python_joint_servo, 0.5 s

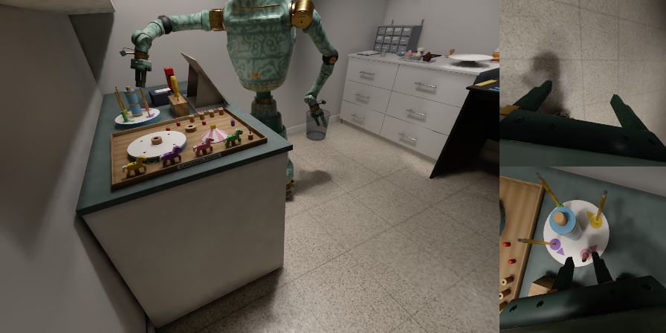R joints 99 77 -103 93 -123 71 17, 518 -509 964, 36 -10 -93, -27 -96 0, 34. L joints -30 34 -61 65 -24 -63 62, -124 393 538, 8 46 -89, 84 45 31, 110. Torso joints 336. Base. Camera 1484 435 1233, -78 -30 -55, -32 95 -6
right.servo_j([1.728, 1.340, -1.799, 1.627, -2.153, 1.242, 0.299])
right.gripper.move(0.034)
left.servo_j([-0.532, 0.595, -1.058, 1.140, -0.423, -1.097, 1.084])
left.gripper.move(0.110)
torso.move(0.336)
base.move(0.000, 0.000, 0.000)

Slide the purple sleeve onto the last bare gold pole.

right.servo_j([1.851, 1.280, -1.814, 1.746, -2.231, 1.417, 0.418])
left.servo_j([-0.531, 0.595, -1.058, 1.140, -0.422, -1.096, 1.083])
